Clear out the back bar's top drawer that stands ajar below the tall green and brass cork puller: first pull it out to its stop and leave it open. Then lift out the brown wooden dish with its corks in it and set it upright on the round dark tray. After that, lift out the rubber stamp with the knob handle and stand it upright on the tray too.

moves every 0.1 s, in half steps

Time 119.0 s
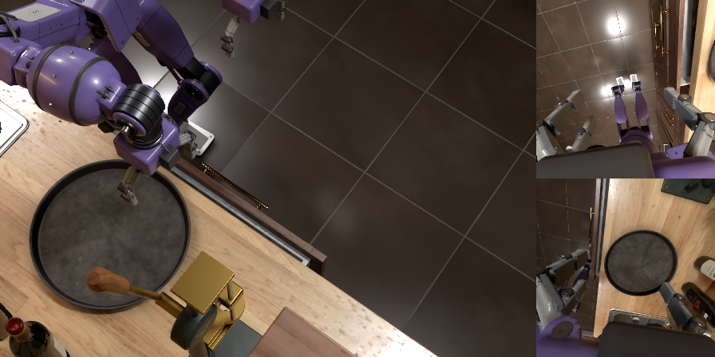C565 R443863428500600500440500420128e372817471 L487877518500600500441500420128e538829584

L500500500500500500460
L500512494497500503460
L499530484491500506460
L500556472483500511460
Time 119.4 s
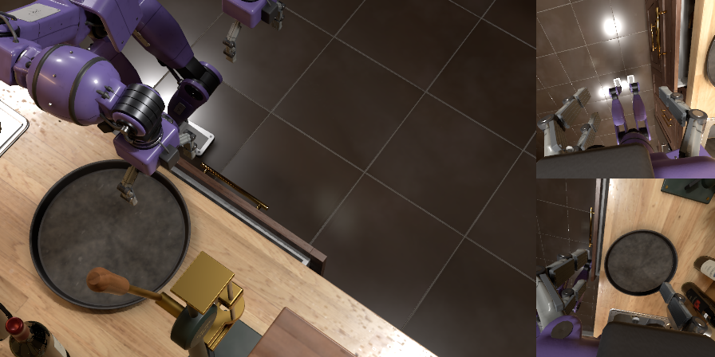C565 R443863428500600500440500420128e372817471 L487881515497600495441494420107e540831584

L500578458476500518460
L502592451473500521460e535572524
L500596449470500521460e531574526
L499598448467500521460
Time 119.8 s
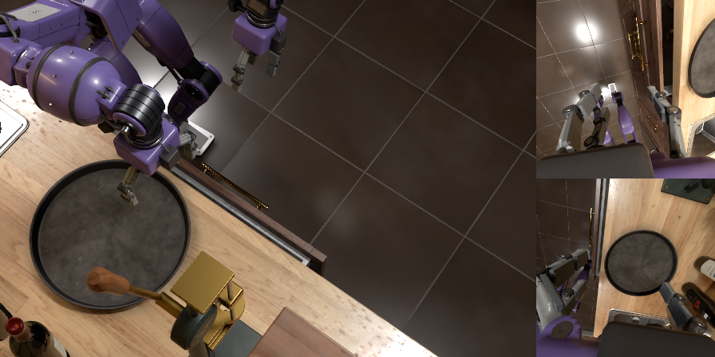C565 R443863428500600500440500420128e372817471 L487901505482595476443469424073e546846587

L499598448469500522461
L500596449469500522500
L502596448469500522500e514598523
L500598449469500522500e508596523
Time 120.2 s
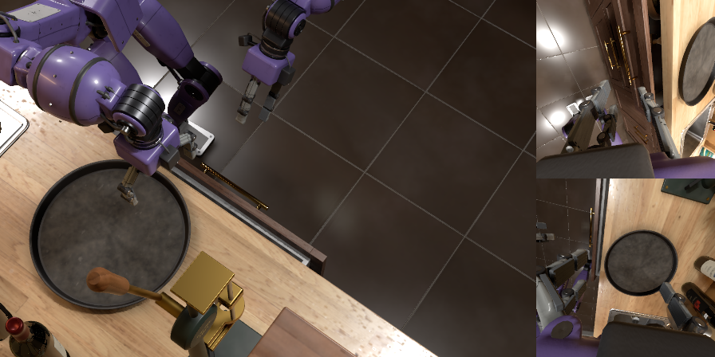C565 R443863428500600500440500420128e372817471 L487923493466583456450444433044e551867592

L499598448467498521500
L499596448469498520500
L499596448472500520500
L492592443474500517500
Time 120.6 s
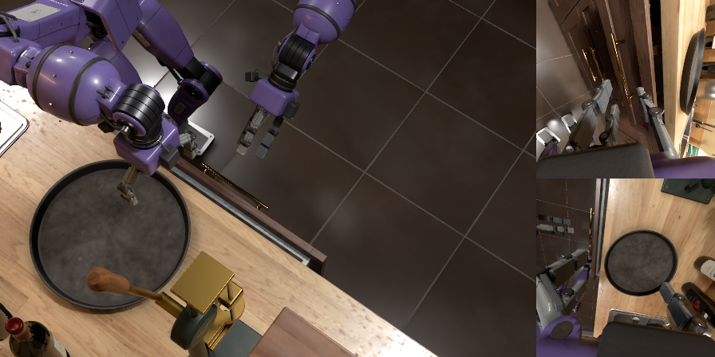C565 R443863428500600500440500420128e372817471 L486944481455566440461425447042e550889594

L480588438479498515500
L469576438486498508500e470572456
L465562442493498504500
L470544453
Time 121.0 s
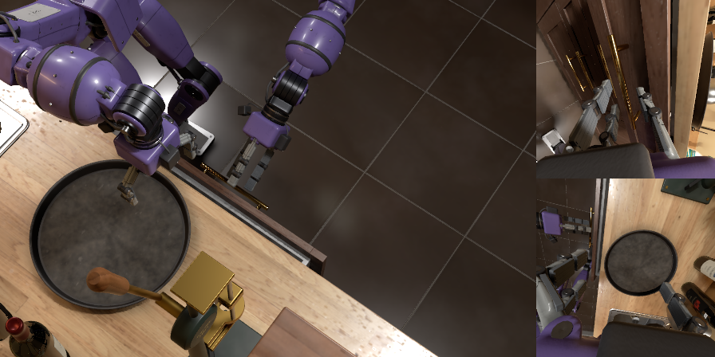C565 R443863428500600500441500420128e372817471 L479959469451557435466418454042e544906586

L478530466
L489518480
L496508493
hold
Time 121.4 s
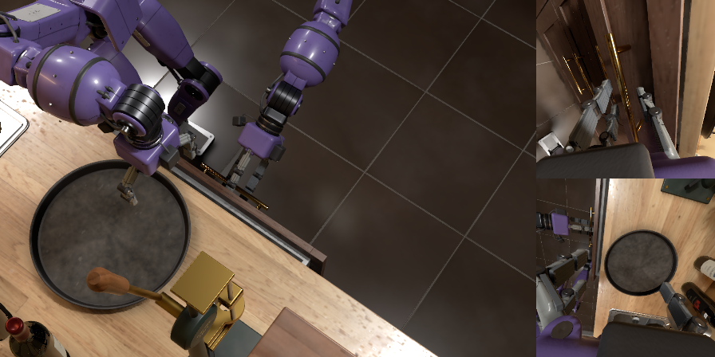C565 R443863428500600500440500420128e372817471 L477962465451557434466418454042e541910581

L500500500500500500460
L500500500500500500460
L499500499500500500460
hold
L500500500
L501500501500500500463
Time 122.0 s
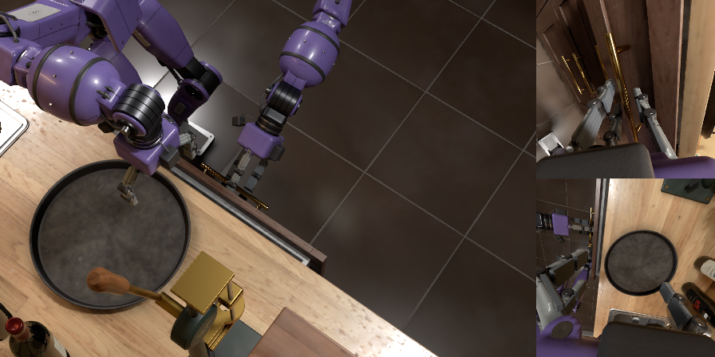C565 R443863428500600500440500420128e372817471 L477962465451557434466418454021e541910581

hold
L500500500
hold
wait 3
L508500511
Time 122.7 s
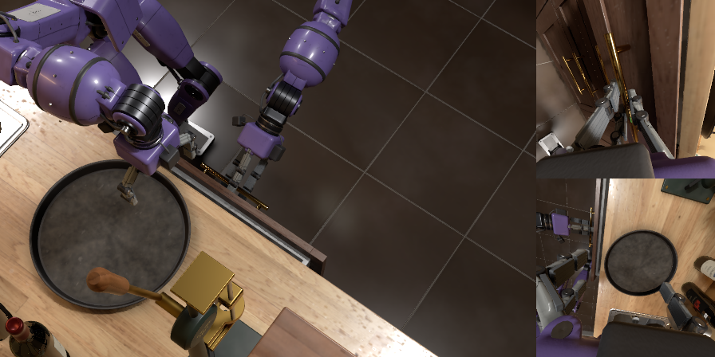C565 R443863428500600500440500420128e372817471 L477962465451557434466418454011e541910581

L518500524
L532500544
L545500562
L555500575
